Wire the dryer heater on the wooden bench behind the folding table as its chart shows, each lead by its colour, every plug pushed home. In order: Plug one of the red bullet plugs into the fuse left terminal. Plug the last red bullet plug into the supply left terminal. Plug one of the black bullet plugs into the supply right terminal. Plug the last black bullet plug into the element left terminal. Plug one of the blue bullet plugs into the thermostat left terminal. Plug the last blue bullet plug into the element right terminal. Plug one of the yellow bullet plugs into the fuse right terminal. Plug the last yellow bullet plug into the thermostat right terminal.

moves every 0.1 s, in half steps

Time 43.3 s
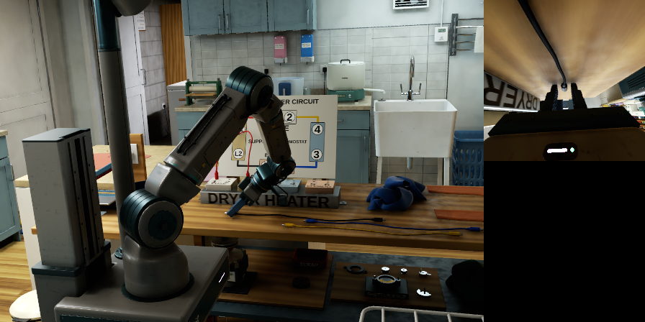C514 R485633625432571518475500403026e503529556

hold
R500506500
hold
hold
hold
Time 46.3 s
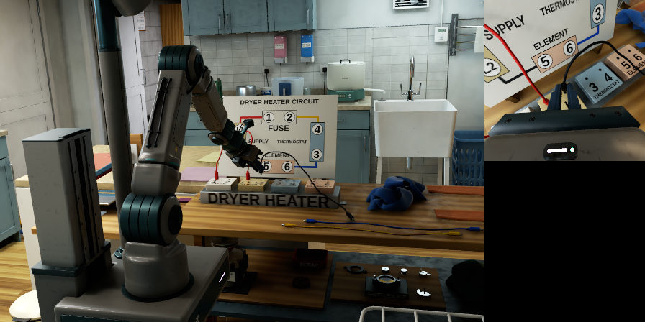C514 R511609661550569551571500430011e461513564

R500514500
R500510500
R500506500
hold
hold
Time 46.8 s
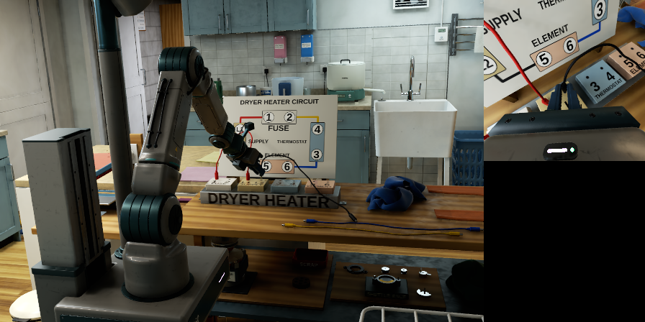C514 R512611661550569552572500430011e461514566

hold
R500500497
hold
hold
hold
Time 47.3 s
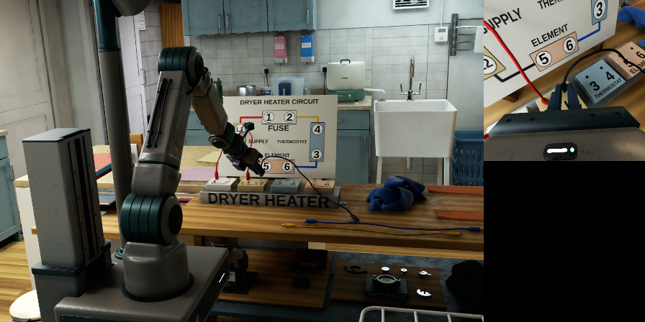C514 R512611661550569552572500430011e461514566

hold
hold
hold
hold
hold
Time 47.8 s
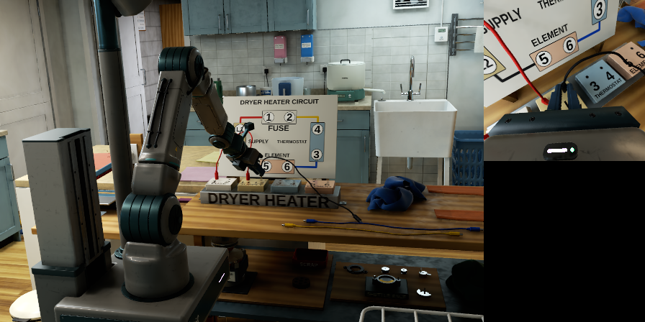C514 R512611661550569552572500430011e461514566

hold
hold
hold
hold
hold
